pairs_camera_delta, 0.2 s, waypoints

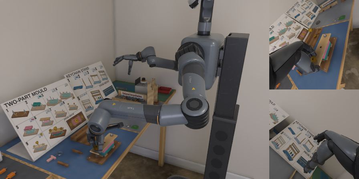R -87 -146 1510, -50 76 41, -84 -54 -1, 96, tips 17 -13 122, 29 106 123, 6 107 125, -18 107 121. L -165 262 993, -1 93 36, 41 33 -85, 37, tips 17 -21 124, 26 -73 125, 6 -76 125, -13 -40 67. Camera 682, 1 -93 -36

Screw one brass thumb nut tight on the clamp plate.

R: position x=+1 y=+0 z=-1 rotation rx=+0.0 ry=+0.0 rz=+0.1 thumb thumb_x=+0 thumb_y=+0 thumb_z=+0 index index_x=+0 index_y=+0 index_z=+0 middle middle_x=+0 middle_y=+0 middle_z=+0 ring ring_x=+0 ring_y=+0 ring_z=+0 | L: position x=+23 y=+6 z=-12 rotation rx=+0.0 ry=-3.3 rz=-1.6 grip=-4 thumb thumb_x=+0 thumb_y=+0 thumb_z=+0 index index_x=+0 index_y=+1 index_z=+0 middle middle_x=+0 middle_y=+8 middle_z=-2 ring ring_x=+0 ring_y=+0 ring_z=+0
